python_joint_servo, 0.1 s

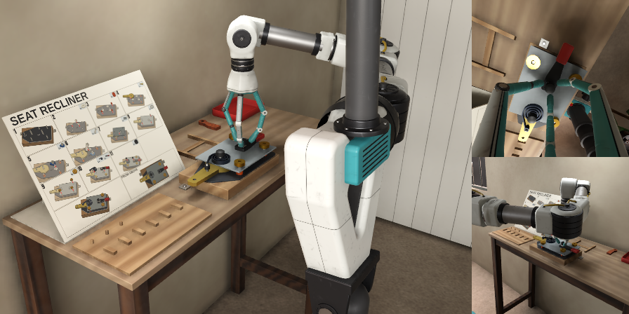R joints 96 71 -80 103 -88 101 37, 479 -348 81, -2 -1 -100, -100 9 2, 32, tips 0 -22 199, 20 11 199, -19 11 199. Torso joints 277. Base. Camera -307 791 708, 52 -73 -44, -81 -58 1
arm.servo_j([1.672, 1.241, -1.389, 1.802, -1.530, 1.771, 0.653])
arm.gripper.move(0.032)
arm.move_thumb(0.000, -0.022, 0.199)
arm.move_index(0.020, 0.011, 0.199)
arm.move_middle(-0.019, 0.011, 0.199)
torso.move(0.277)
base.move(0.000, 0.000, 0.000)

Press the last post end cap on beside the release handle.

arm.servo_j([1.722, 1.233, -1.355, 1.794, -1.496, 1.846, 0.661])
arm.gripper.move(0.046)
arm.move_thumb(0.000, -0.032, 0.199)
arm.move_index(0.028, 0.016, 0.199)
arm.move_middle(-0.027, 0.016, 0.199)
